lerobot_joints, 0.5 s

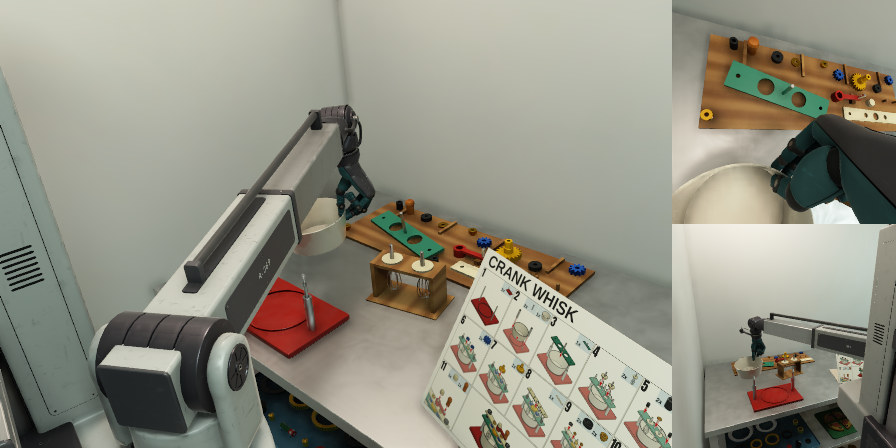R joints -42 92 285 -6 -89 69, 620 532 989, -45 23 -86, 77 -38 -50, 0, tips 15 41 122, 23 53 121, 7 53 122, -8 28 66, -16 31 57. Torso joints 696. Base. Camera -70 -682 1701, 42 78 -47, 84 -53 -11
{"j1.pos": -42.2, "j2.pos": 91.7, "j3.pos": 285.3, "j4.pos": -6.2, "j5.pos": -89.0, "j6.pos": 68.6, "grip.pos": 0, "thumb_x.pos": 15.0, "thumb_y.pos": 40.9, "thumb_z.pos": 121.6, "index_x.pos": 23.4, "index_y.pos": 53.5, "index_z.pos": 120.7, "middle_x.pos": 7.1, "middle_y.pos": 53.4, "middle_z.pos": 121.5, "ring_x.pos": -8.0, "ring_y.pos": 28.3, "ring_z.pos": 65.6, "little_x.pos": -16.3, "little_y.pos": 31.1, "little_z.pos": 56.9, "t1.pos": 696.3, "forward.pos": 0.0, "left.pos": 0.0, "turn_left.pos": 0.0}

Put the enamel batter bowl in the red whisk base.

{"j1.pos": -40.5, "j2.pos": 98.6, "j3.pos": 212.7, "j4.pos": -2.9, "j5.pos": -96.0, "j6.pos": 53.5, "grip.pos": 0, "thumb_x.pos": 19.0, "thumb_y.pos": 70.6, "thumb_z.pos": 104.7, "index_x.pos": 20.5, "index_y.pos": 40.2, "index_z.pos": 115.6, "middle_x.pos": 5.1, "middle_y.pos": 39.6, "middle_z.pos": 114.7, "ring_x.pos": -8.2, "ring_y.pos": 28.3, "ring_z.pos": 63.9, "little_x.pos": -16.4, "little_y.pos": 30.4, "little_z.pos": 58.3, "t1.pos": 696.4, "forward.pos": 0.2, "left.pos": -0.1, "turn_left.pos": 0.0}
